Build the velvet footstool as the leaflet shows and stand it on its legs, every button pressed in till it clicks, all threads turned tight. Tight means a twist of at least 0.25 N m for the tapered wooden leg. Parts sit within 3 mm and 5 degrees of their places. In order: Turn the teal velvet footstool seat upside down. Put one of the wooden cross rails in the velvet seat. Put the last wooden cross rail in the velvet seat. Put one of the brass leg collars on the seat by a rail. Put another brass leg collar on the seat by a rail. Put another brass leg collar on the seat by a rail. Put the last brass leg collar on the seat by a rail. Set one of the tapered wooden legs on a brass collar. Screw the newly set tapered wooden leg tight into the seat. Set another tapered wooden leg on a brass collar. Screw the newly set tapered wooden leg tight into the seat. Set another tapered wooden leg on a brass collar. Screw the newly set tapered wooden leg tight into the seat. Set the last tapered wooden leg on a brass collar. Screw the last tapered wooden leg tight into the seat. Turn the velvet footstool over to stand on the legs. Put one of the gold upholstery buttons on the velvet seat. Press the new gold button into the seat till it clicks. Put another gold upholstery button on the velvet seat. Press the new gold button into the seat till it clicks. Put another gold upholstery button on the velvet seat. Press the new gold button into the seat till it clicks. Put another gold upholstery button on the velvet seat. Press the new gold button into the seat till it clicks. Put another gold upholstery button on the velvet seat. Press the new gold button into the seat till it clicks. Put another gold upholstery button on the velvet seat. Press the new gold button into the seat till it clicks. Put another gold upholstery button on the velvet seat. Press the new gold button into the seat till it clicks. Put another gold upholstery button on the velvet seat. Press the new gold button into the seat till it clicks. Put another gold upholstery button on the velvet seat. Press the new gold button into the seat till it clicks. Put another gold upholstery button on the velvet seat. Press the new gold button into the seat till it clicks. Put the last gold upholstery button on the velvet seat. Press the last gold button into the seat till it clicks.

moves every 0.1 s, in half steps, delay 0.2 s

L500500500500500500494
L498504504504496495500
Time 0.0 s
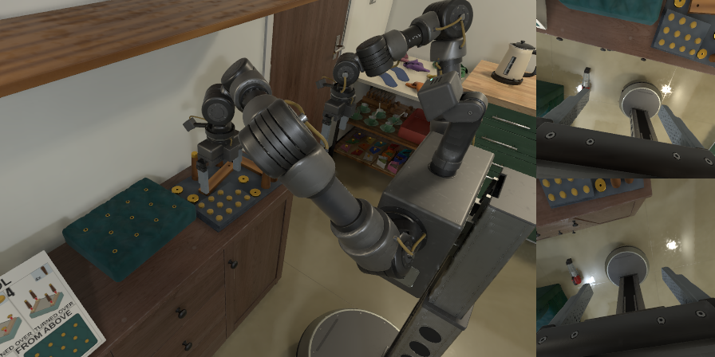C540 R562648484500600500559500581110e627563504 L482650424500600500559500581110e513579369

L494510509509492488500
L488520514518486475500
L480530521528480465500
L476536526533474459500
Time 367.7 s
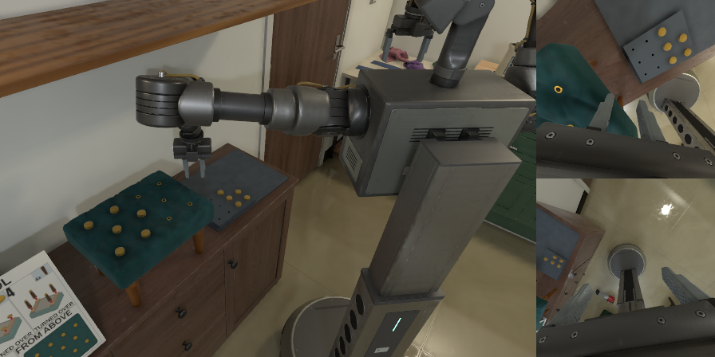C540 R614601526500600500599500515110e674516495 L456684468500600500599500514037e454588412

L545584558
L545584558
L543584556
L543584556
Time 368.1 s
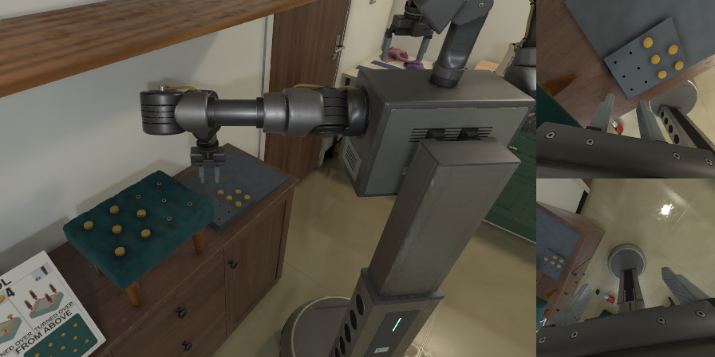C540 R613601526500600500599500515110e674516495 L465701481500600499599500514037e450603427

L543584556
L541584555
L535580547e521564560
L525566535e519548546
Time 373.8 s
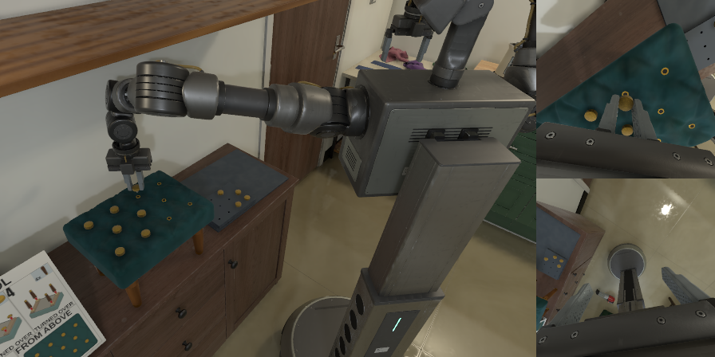C540 R613601526500600500599500515110e674516495 L416679444500600500599500514022e457580407

L500512502
L500512500
L502512500
L502510500
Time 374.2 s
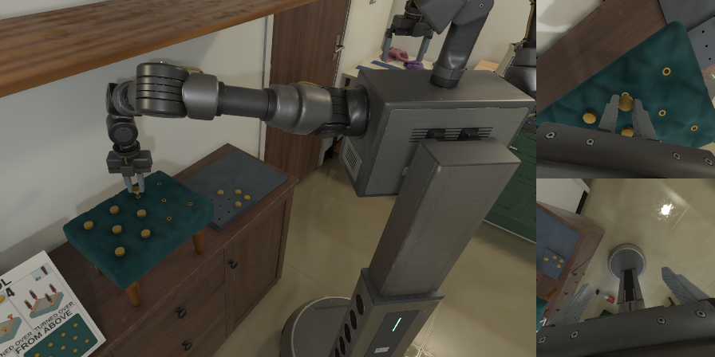C540 R614601526500600500599500515110e674516495 L416681443500600500599500514022e456581408

L500510500
L500510500
L500512500
L502508500
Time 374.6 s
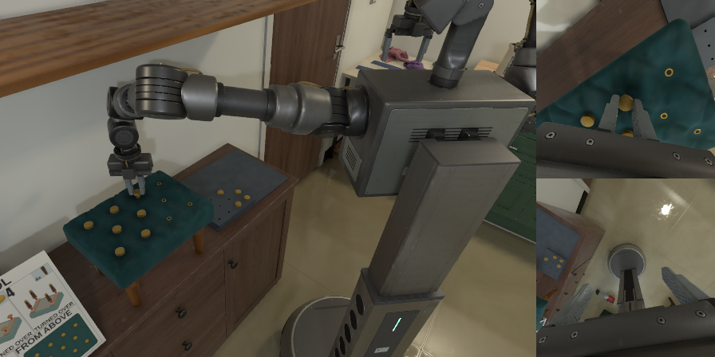C540 R614601526500600500599500515110e674516495 L416684443500600500599500514022e456582408

hold
hold
hold
L500500500
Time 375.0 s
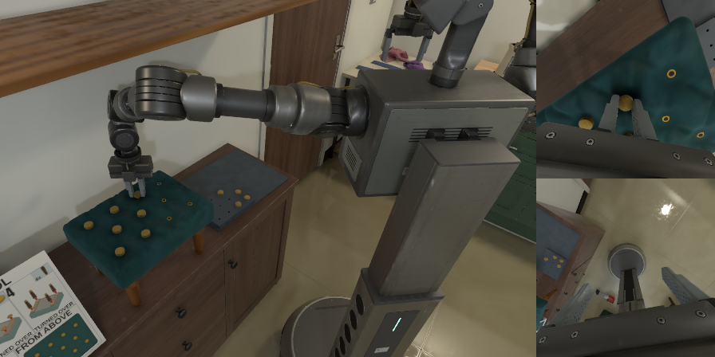C540 R613601526500600500599500515110e674516495 L416685443500600500599500514022e456583408

L500500500500500500510
L500500500500500500507
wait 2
L502498500
L502490500
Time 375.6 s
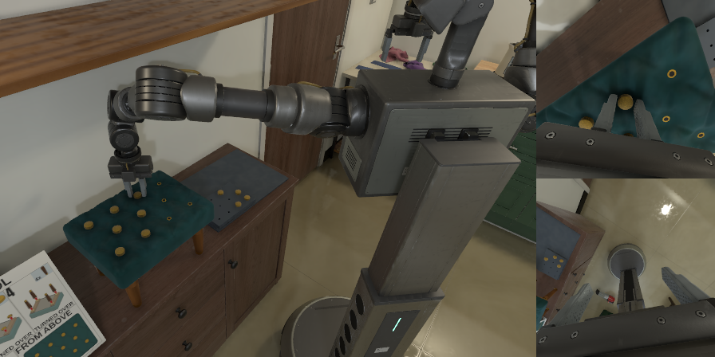C540 R614601526500600500599500515110e674516495 L415686443500600500599500514029e456583408

L500482500
L500484500
hold
hold
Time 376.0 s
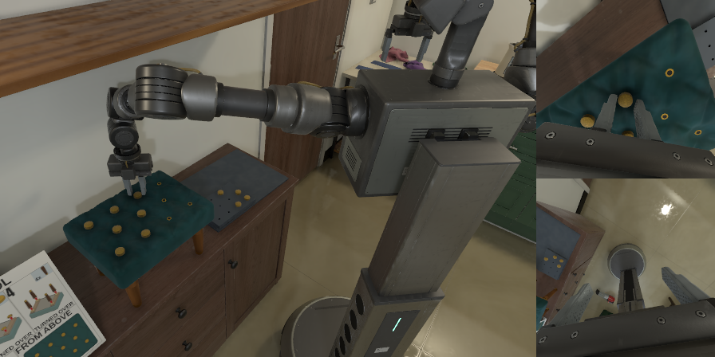C540 R613601526500600500599500515110e674516495 L415683443500600500599500514029e456582408

L500500500500500500484
hold
hold
hold
hold
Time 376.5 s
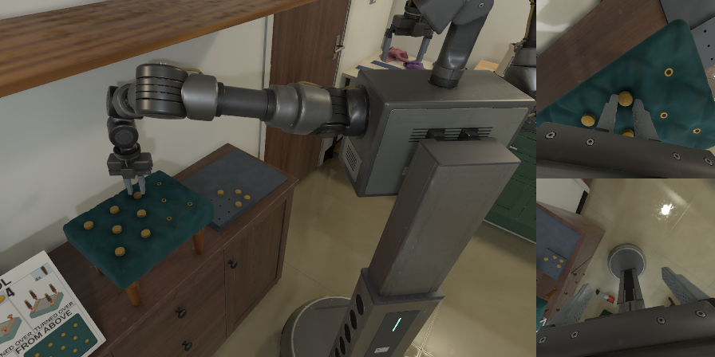C540 R613601526500600500599500515110e674516495 L416683443500600500599500514018e456582408

L500504500
L500510500
L500518500
L502524500
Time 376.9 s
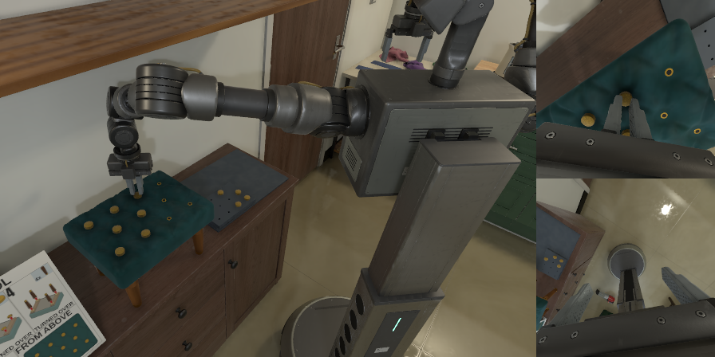C540 R614601526500600500599500515110e674516495 L416683443500600500599500514013e456582408

L502526500
L502530500
L500532500
hold
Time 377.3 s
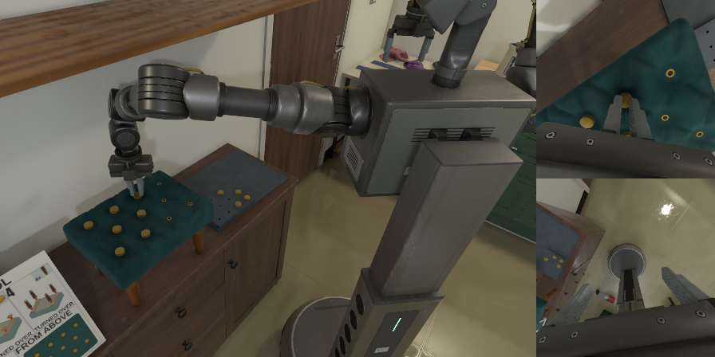C540 R615601526500600500599500515110e674516495 L416684443498600501599502515013e456583408

hold
L500512500
L502496502
L507482503
L516470510500502498524
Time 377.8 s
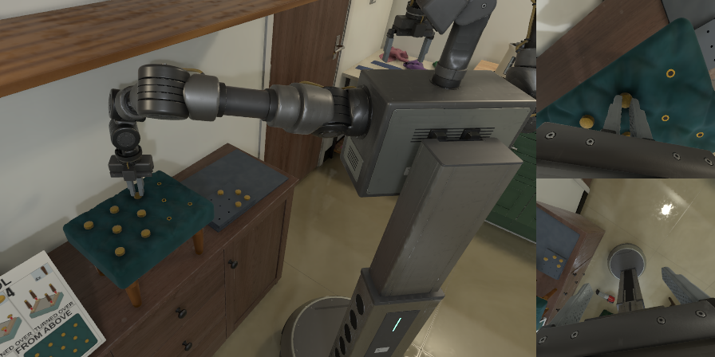C540 R614601526500600500599500515110e674516495 L416685443499600500599501514014e456583408

L544466526
L569472542500502500500
L587486556500504500500
L592500561
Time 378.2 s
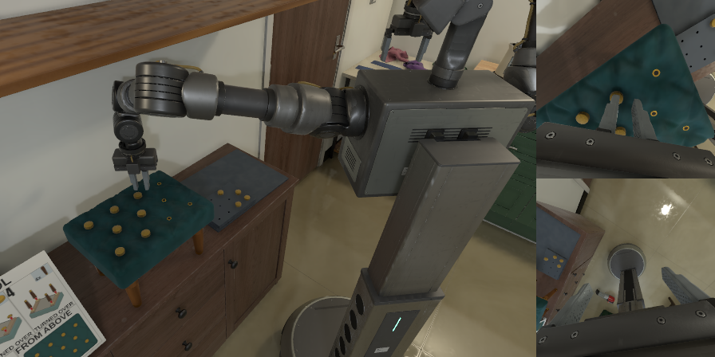C540 R613601526500600500599500515110e674516495 L421680447500600500599500513029e457580407

L595506567500504498500e490524512
L593508565500504498500
L592518563500504500500
L590532557500504500500
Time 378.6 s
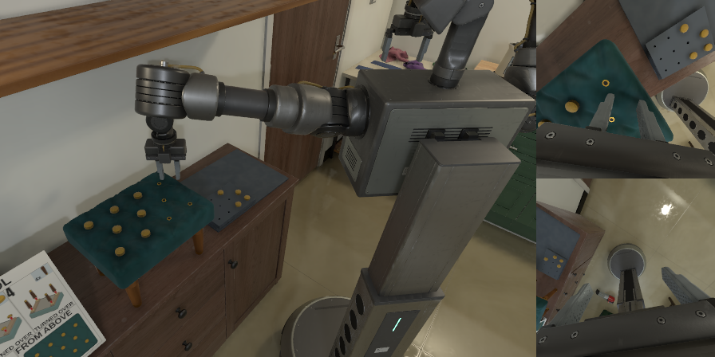C540 R613601526500600500599500515110e674516495 L440679459500600500599500511037e457581407

L583552552
L572572548500502498500
L565584545500502498500
L565586543502504500500
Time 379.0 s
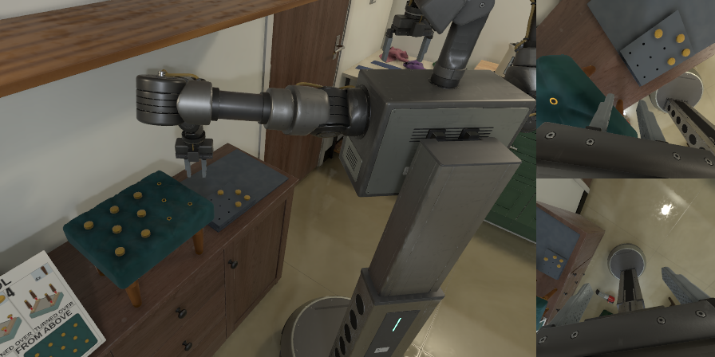C540 R614601526500600500599500515110e674516495 L457687471499600500600501509037e453590415

L567586542
L567586542500502500500
L567586542500502500500
L567586542500504500500
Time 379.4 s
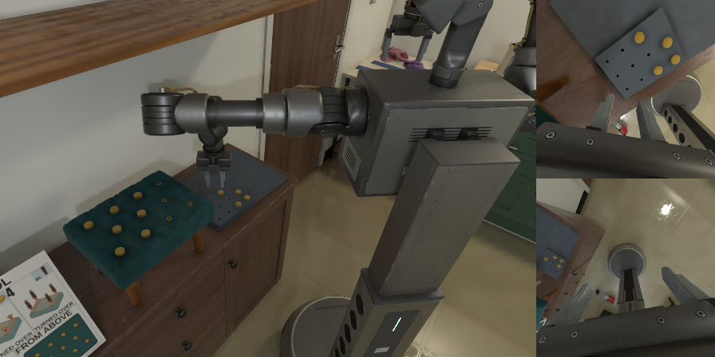C540 R613601526500600500599500515110e674516495 L470705480500600500600500507037e450605429

L561586541
L556584538
L540568526
L524548515
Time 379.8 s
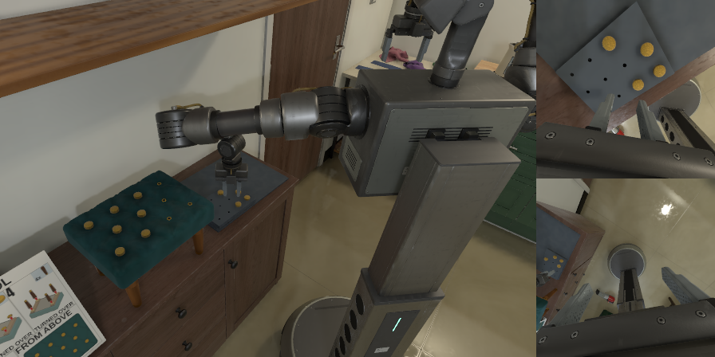C540 R614601526500600500599500515110e674516495 L483723488500600500600500505037e452624442

L511524506
L504508501500502500500
hold
hold
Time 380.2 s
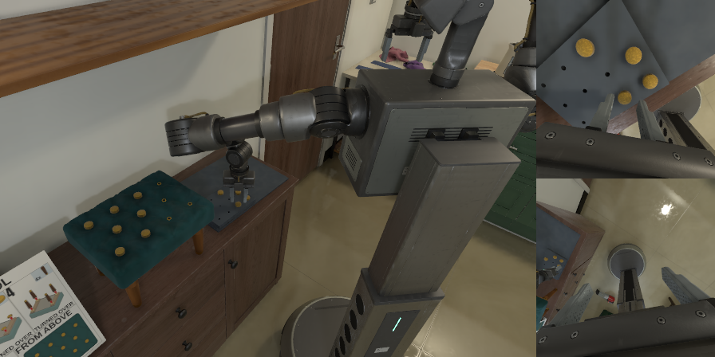C540 R614601526500600500599500515110e674516495 L488731491500600500600500505037e455634448

L500500500
L500506500
L500514498
L500520498
L500522500
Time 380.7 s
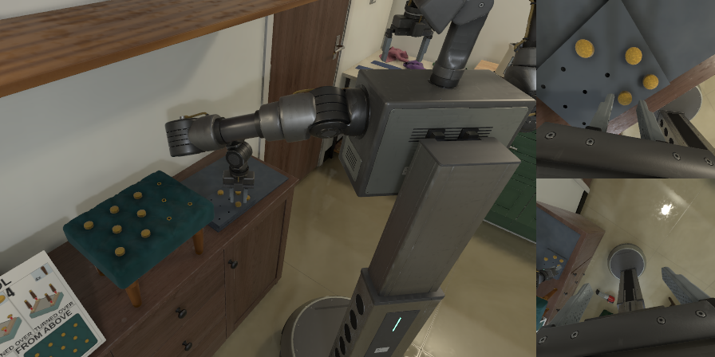C540 R614601526500600500599500515110e674516495 L488732491500600500600500504037e455634448

L500518500502500500500
hold
L500502500
hold
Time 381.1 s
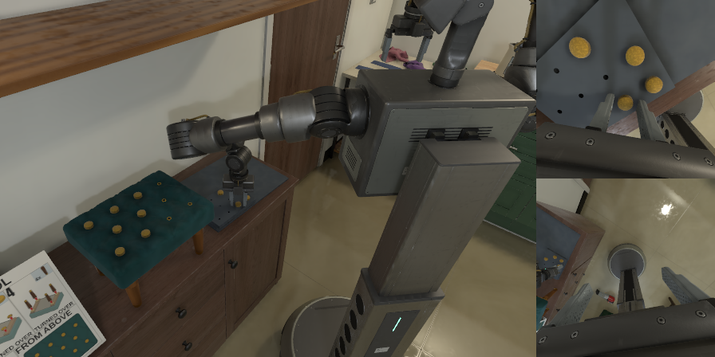C540 R613601526500600500599500515110e674516495 L488736491500600500600500504037e456636448

L500500500500500500463
hold
hold
hold
hold
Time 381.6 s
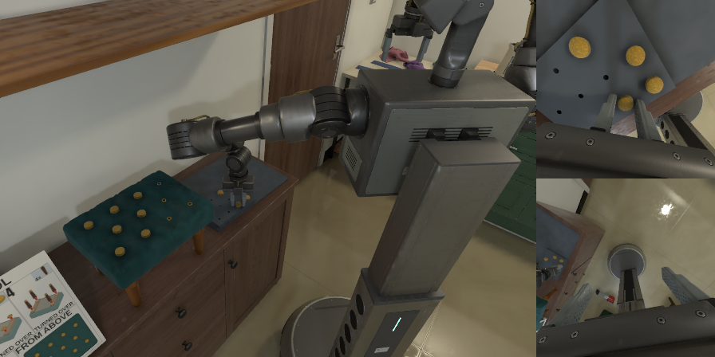C540 R614601526500600500599500515110e674516495 L488736491500600500600500504024e456636448

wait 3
L500480500
L498456498e490470501
L491426493
L481406485
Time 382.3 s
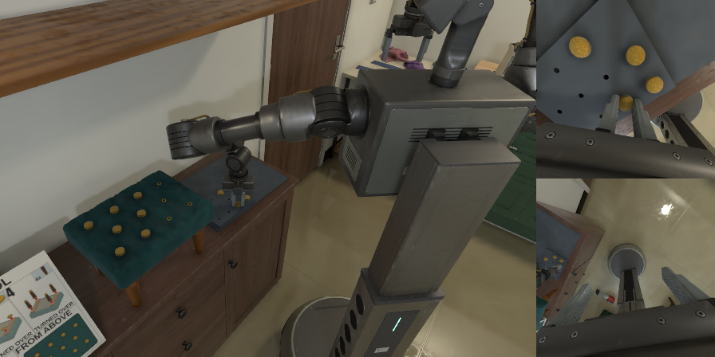C540 R614601526500600500599500515110e674516495 L488735491500600500600500504022e456636448

L463400471
L449406459
L442410448
L441410446
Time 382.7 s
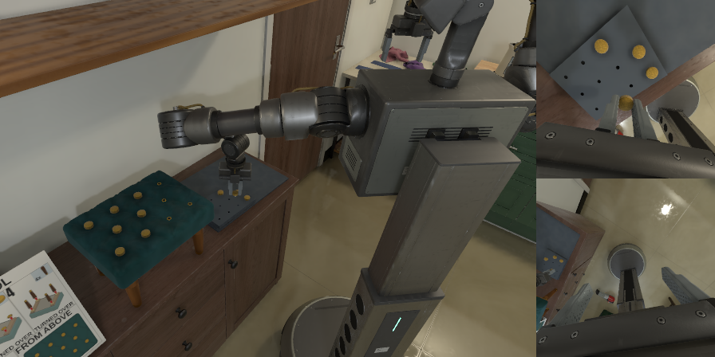C540 R614601526500600500599500515110e674516495 L484718488500600501600500504022e452623443

L441410444
L445412442
L448414439
L450414437
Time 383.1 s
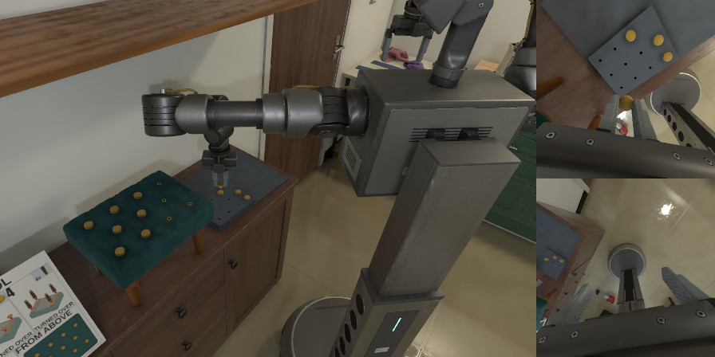C540 R613601526500600500599500515110e674516495 L472700477500600501600500504022e450604428

L449422431e534416418
L448432423e540426417
L449456415
L449476405
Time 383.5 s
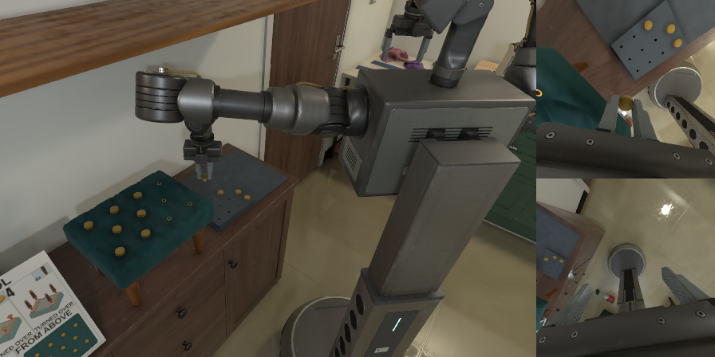C540 R614601526500600500599500515110e674516495 L461682464500600500600500504022e455585411

L452494396
L455498391
L462502393
L469506400
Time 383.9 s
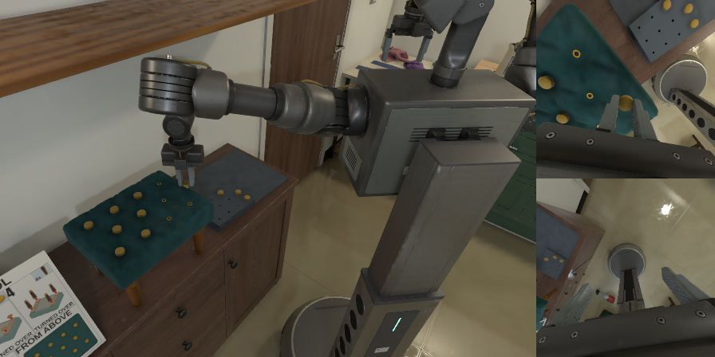C540 R614601526500600500599500515110e674515495 L451676445500600500600500504022e464573396

L479514426e523498466
L489516455e511508480
L495512481
hold
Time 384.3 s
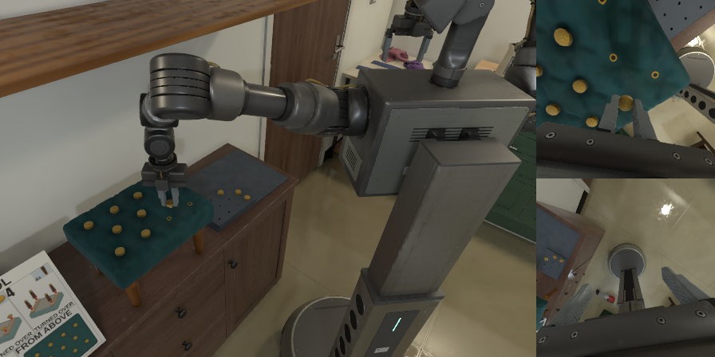C540 R614601526500600500599500515110e674515495 L444678426500600501600500504022e471569386

hold
hold
hold
L502500500
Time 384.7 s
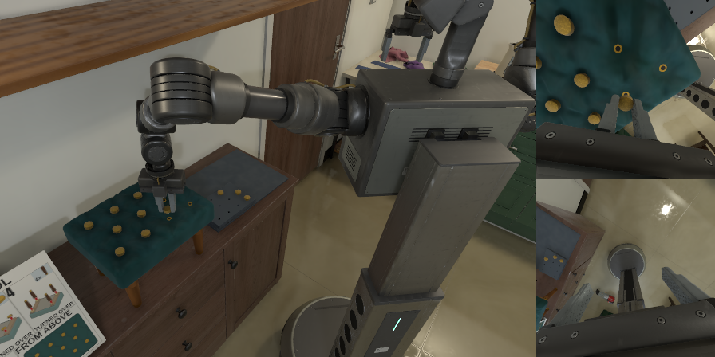C540 R613601526500600500599500515110e674516495 L443679423500600500600500504022e472570385

L502502498
L502506498
L502508498
L502510500
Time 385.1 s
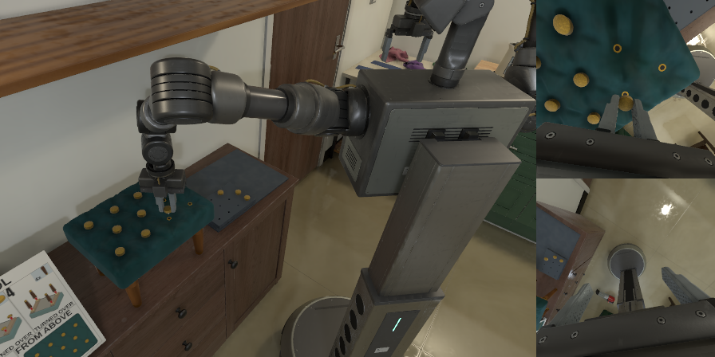C540 R614601526500600500599500515110e674516495 L444679423500600500600500504022e472570385

L500512500
L500512500
L500510500
L500510500
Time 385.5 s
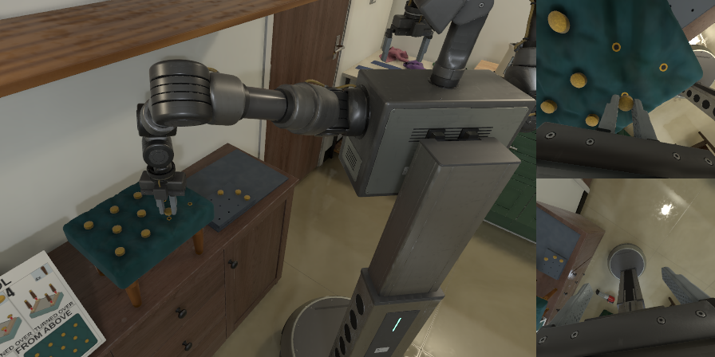C540 R614601526500600500599500515110e674516495 L444681423500600500600500504022e471571385

L500510500
L502512500
L502512500
L500508500
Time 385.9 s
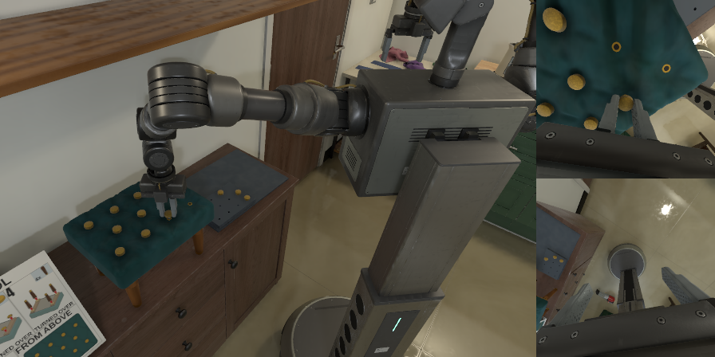C540 R614601526500600500599500515110e674516495 L444684423500600500600500504022e470572385

hold
hold
L502500500
hold
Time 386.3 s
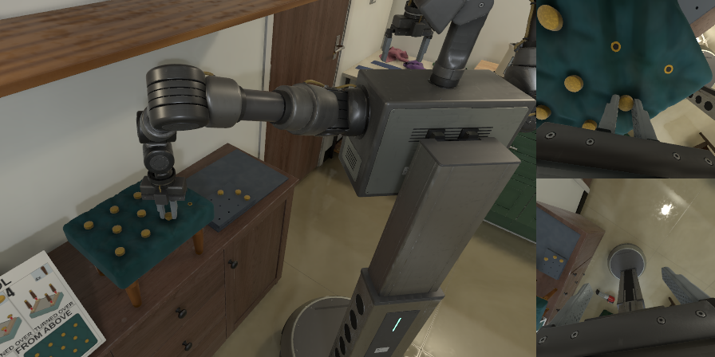C540 R614601526500600500599500515110e674516495 L444685423500600500600500504022e470573386

hold
hold
L500500500500500500510
L500500500500500500507
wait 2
L500494500
L502484500
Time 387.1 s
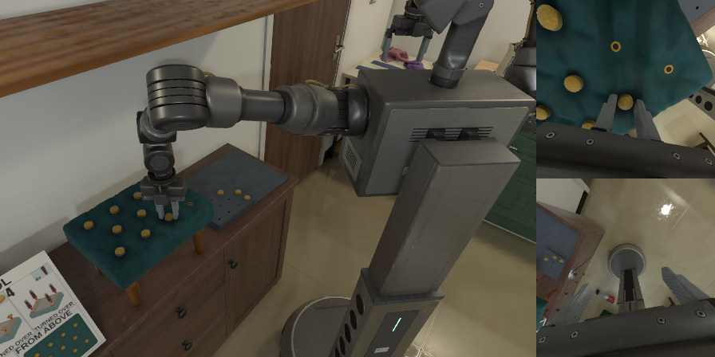C540 R614601526500600500599500515110e674516495 L444686423500600500600500504029e470573386

L502482500500500500484
hold
hold
hold
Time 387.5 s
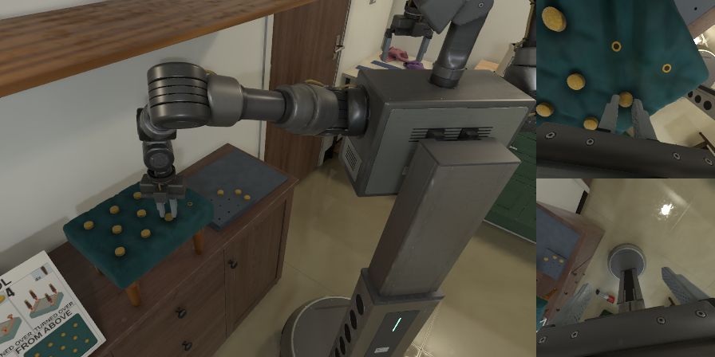C540 R613601526500600500599500515110e674516495 L444683423500600500600500504015e471572385

L500502500
L500506500
L500514500
L500522500
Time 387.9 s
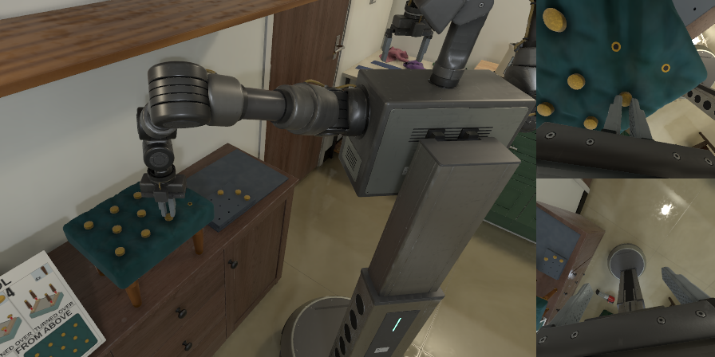C540 R613601526500600500599500515110e674516495 L444683423500600500600500504013e471572385

L500524502
L500528502
L500530502
hold
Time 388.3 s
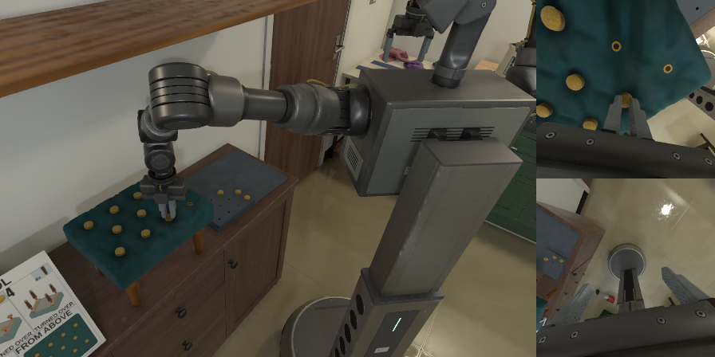C540 R615601526500600500599500515110e674515495 L444685423499600500600501504014e470573386

hold
L500512502
L500496502
L503482508
L507470519500500498524
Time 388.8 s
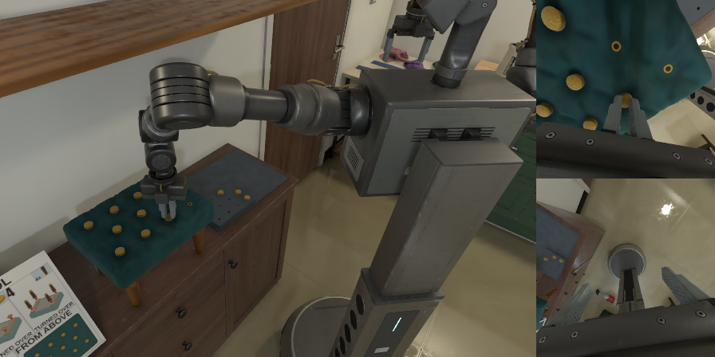C540 R615601526500600500599500515110e674516495 L444685423498600500600502504014e470573386

L519468546
L527474573
L531488596e464524544
L531502609
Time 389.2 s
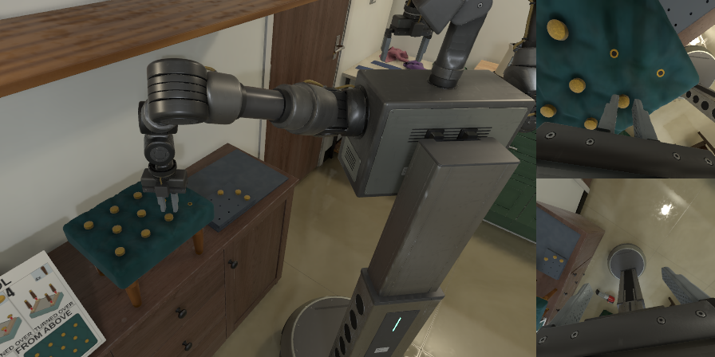C540 R613601526500600500599500515110e674516495 L445680427500600500600500504030e470570387

L529508613
L533510610
L534516606
L536528602
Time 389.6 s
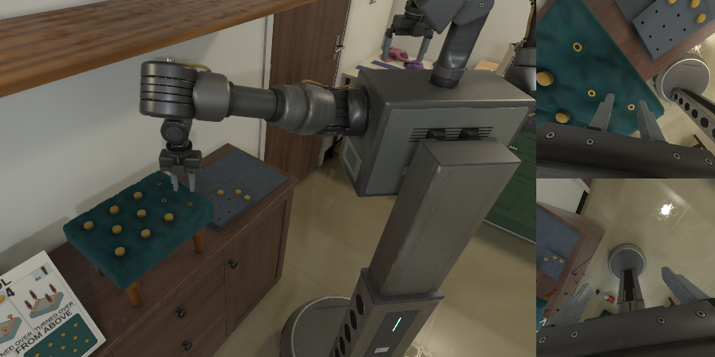C540 R613601526500600500599500515110e674516495 L451679448500600500600500504037e462576398

L530552593
L525572583
L522584578
L521586574
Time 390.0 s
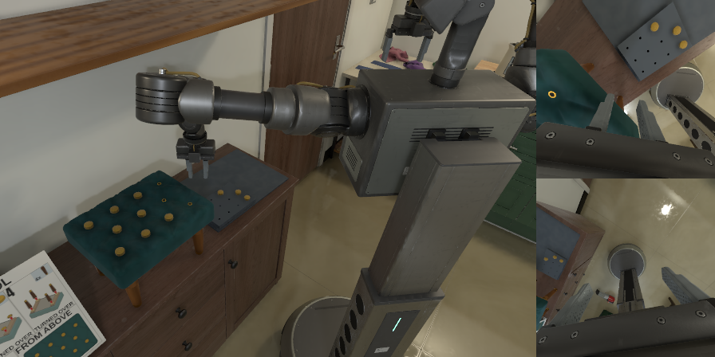C540 R614601526500600500599500515110e674516495 L458685468500600500600500504037e453589414

L523586575
L525584575
L525584575
L523586575
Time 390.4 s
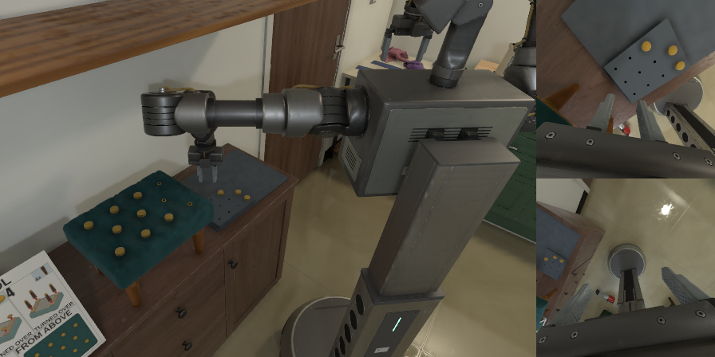C540 R613601526500600500599500515110e674516495 L462703484500600500600500504037e449608431

L521588572
L520584566e525566569
L515568546
L508548529
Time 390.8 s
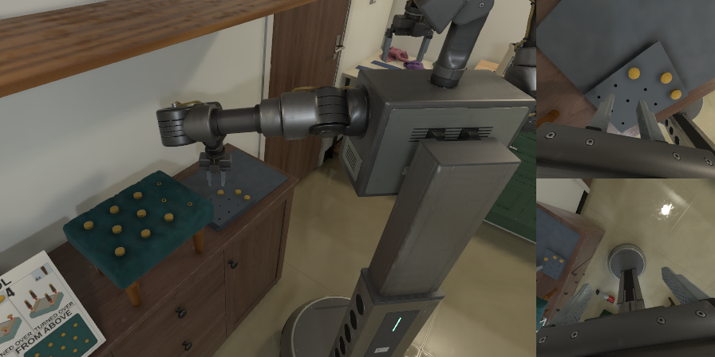C540 R614601526500600500599500515110e674516495 L467720499501600500600499504037e453626447

L503526510
hold
hold
hold
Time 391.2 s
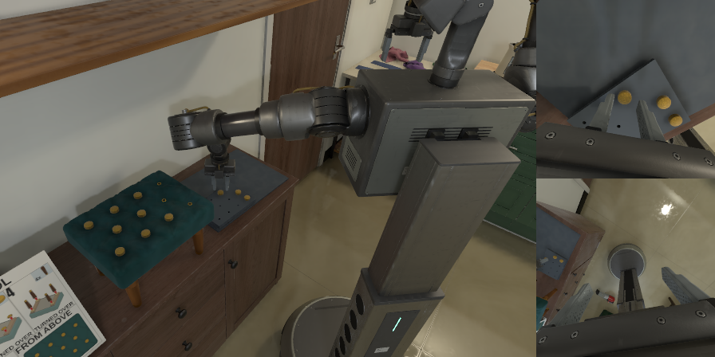C540 R614601526500600500599500515110e674516495 L469731506500600500600500504037e456633455

hold
L500508502
L498518500
L498524498
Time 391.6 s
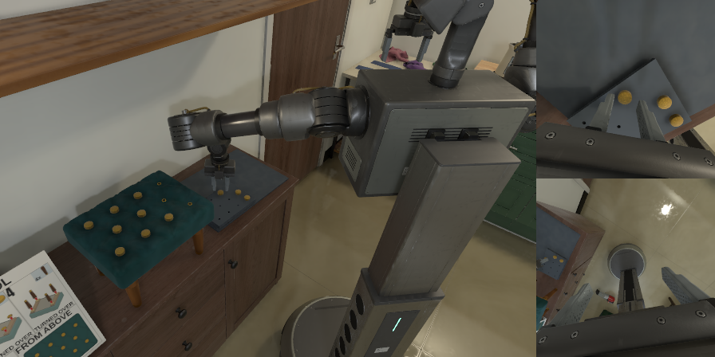C540 R613601526500600500599500515110e674516495 L469731506500600500600500504037e456633455

L498522498
L500514500
hold
hold
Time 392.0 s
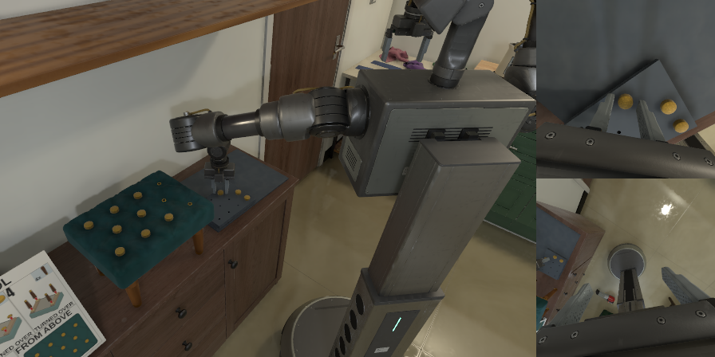C540 R614601526500600500599500515110e674516495 L469736506500600500600500504037e457635455

L500498500500500500463
hold
hold
hold
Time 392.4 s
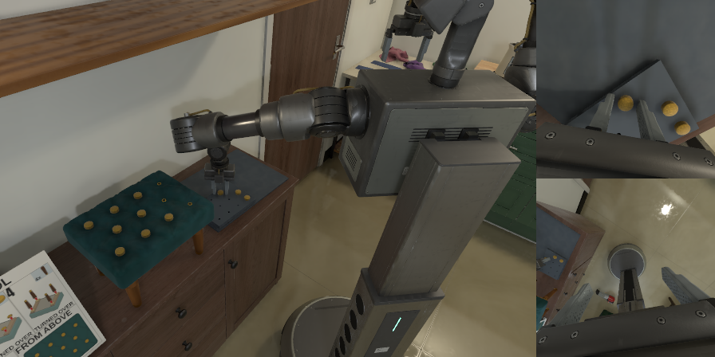C540 R614601526500600500599500515110e674516495 L469736506500600500600500504033e457636455

hold
hold
L500482500
L500460500
L497432492
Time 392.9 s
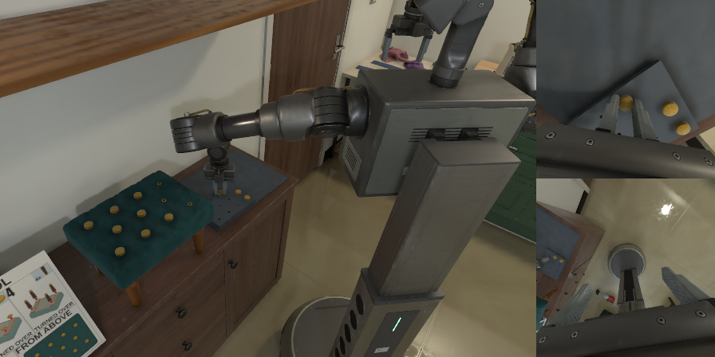C540 R614601526500600500599500515110e674516495 L469736506500600500600500504022e457636455

L491414481500502500500
L482410462500504500500
L474414447500504500500
L468420438500504500500
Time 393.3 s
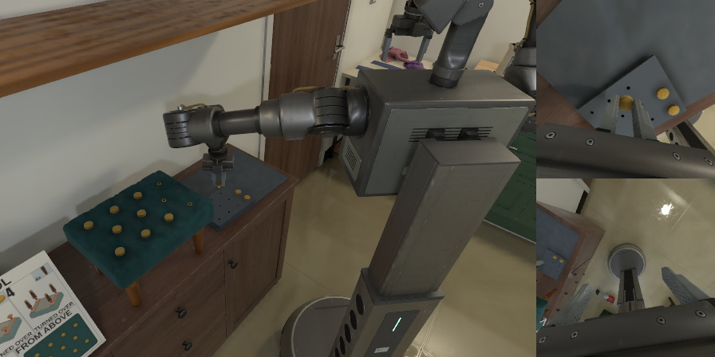C540 R614601526500600500599500515110e674516495 L468722504500600500600500503022e454629452

L466420434500506498500
L468420434498506498500
L468420434498506500500
L466420434500506500500
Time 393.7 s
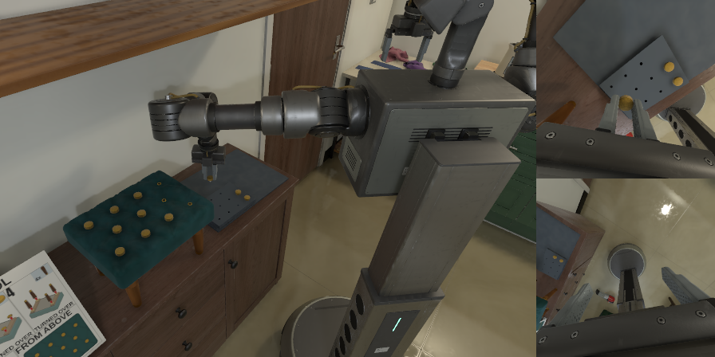C540 R613601526500600500599500515110e674516495 L461705491500600501600500499022e450615438

L466422436500506500500
L466420434500506500500
L466424432500506498500
L463436427500506498500
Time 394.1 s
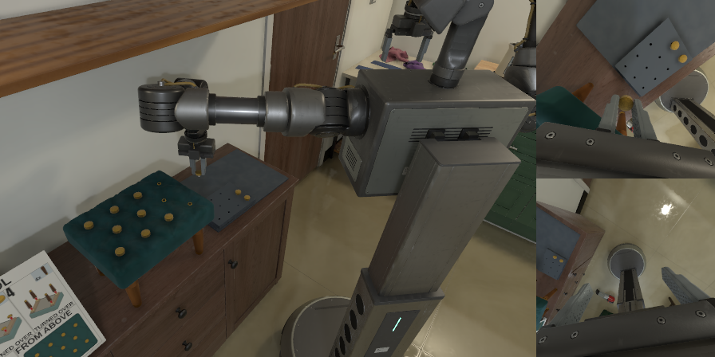C540 R614601526500600500599500515110e674516495 L454689478500600500600500495022e450599424

L460452421498506500500
L457474413498508500500
L452490408500508500500
L452502408500508500500
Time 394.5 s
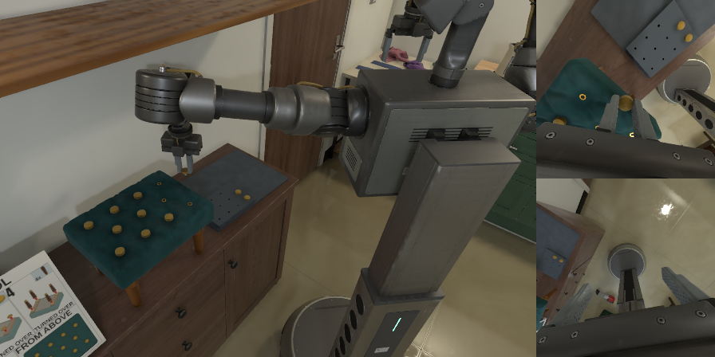C540 R614601526500600500599500515110e674516495 L447677463500600500600500491022e455585410

L457508415500508500500
L468512438
L480516465500502502500
L492512485
